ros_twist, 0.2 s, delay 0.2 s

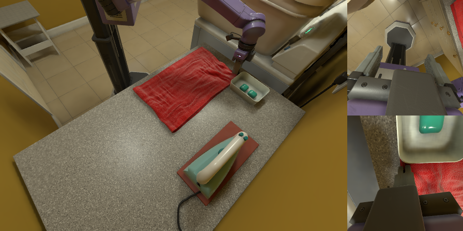R 657 -400 26, 5 -10 -99, -60 -80 5, 3. L 358 -28 310, 0 0 -100, 0 -100 0, 94. Camera 351 -990 586, 2 49 -87, 100 5 5

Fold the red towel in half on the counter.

right_twist: {linear: {x: 0.000, y: 0.000, z: 0.000}, angular: {x: 0.00, y: 0.00, z: 0.00}}
right_gripper: {position: 0.000}
left_twist: {linear: {x: 0.000, y: 0.000, z: 0.000}, angular: {x: 0.00, y: 0.00, z: 0.00}}
left_gripper: {position: 0.094}
